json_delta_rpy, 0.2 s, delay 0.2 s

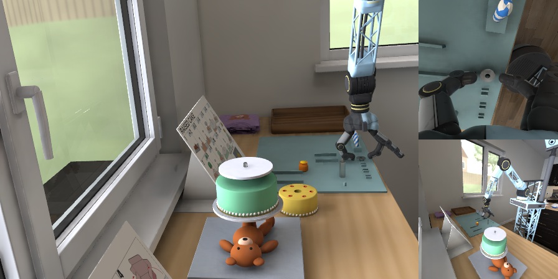R 563 -83 796, -4 -2 -100, -90 -43 4, 42, tips 0 -34 158, 30 123 158, 0 31 160, -30 125 157. Camera 235 1447 1398, 51 -81 -31, -86 -51 -9

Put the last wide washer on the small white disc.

{"arm": {"grip": 0.20, "thumb": {"thumb_x": 0.0, "thumb_y": 7.9, "thumb_z": -0.1}, "index": {"index_x": 0.0, "index_y": -1.1, "index_z": 0.5}, "middle": {"middle_x": 0.0, "middle_y": -7.4, "middle_z": 0.1}}}
